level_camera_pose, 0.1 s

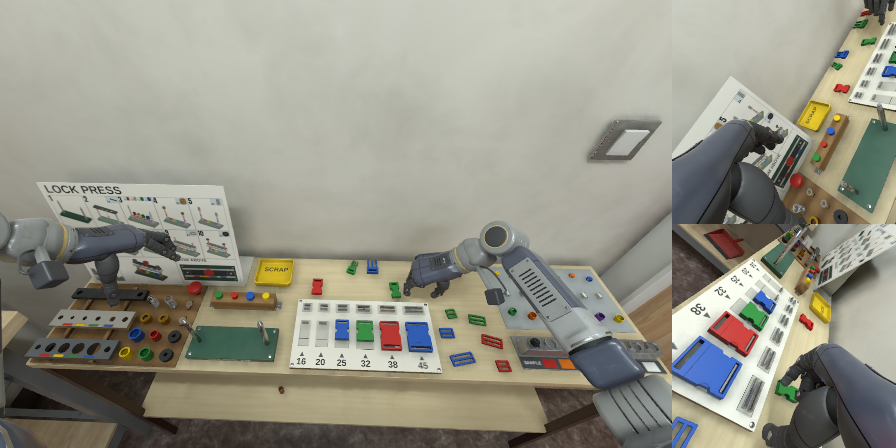R 209 617 387, 0 100 9, -100 0 9, 31, tips 15 15 125, 15 78 126, 7 44 75, -10 40 66, -21 39 59. L -348 436 310, 0 100 0, -54 0 -84, 96, tips 15 12 123, 21 -106 124, 4 -106 125, -13 -107 122, -28 -104 102. Base. Camera 1481, 0 70 71, 100 0 0
R552654347500600509400500509031t500500500i500500500m500500500r500500500l500500500 L413609327500600500446500416096t500500500i500500500m500500500r500500500l500500500 B500500500

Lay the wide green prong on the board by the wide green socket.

R559655357501599513401500511031
